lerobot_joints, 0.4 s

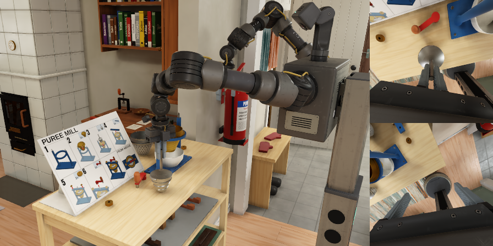R joints 136 2 -123 107 -48 36 -155, 461 -67 315, 0 0 -100, -18 -98 0, 110. L joints 113 51 -128 101 -67 11 114, 506 401 159, 0 0 -100, -39 -92 0, 12. Torso joints 809. Base. Camera -200 1318 680, 52 -80 -32, -84 -55 1
{"right_j1.pos": 136.1, "right_j2.pos": 2.3, "right_j3.pos": -123.3, "right_j4.pos": 107.1, "right_j5.pos": -48.2, "right_j6.pos": 35.7, "right_j7.pos": -155.4, "right_grip.pos": 100, "left_j1.pos": 112.8, "left_j2.pos": 51.0, "left_j3.pos": -128.1, "left_j4.pos": 100.9, "left_j5.pos": -66.9, "left_j6.pos": 11.0, "left_j7.pos": 114.4, "left_grip.pos": 11, "t1.pos": 809.3, "forward.pos": 0.0, "left.pos": 0.0, "turn_left.pos": 0.0}

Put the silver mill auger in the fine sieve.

{"right_j1.pos": 136.0, "right_j2.pos": 2.3, "right_j3.pos": -123.4, "right_j4.pos": 107.1, "right_j5.pos": -48.2, "right_j6.pos": 35.6, "right_j7.pos": -155.4, "right_grip.pos": 100, "left_j1.pos": 121.7, "left_j2.pos": 46.4, "left_j3.pos": -125.4, "left_j4.pos": 99.8, "left_j5.pos": -74.2, "left_j6.pos": 19.8, "left_j7.pos": 116.7, "left_grip.pos": 0, "t1.pos": 810.3, "forward.pos": 0.1, "left.pos": 0.0, "turn_left.pos": 0.0}
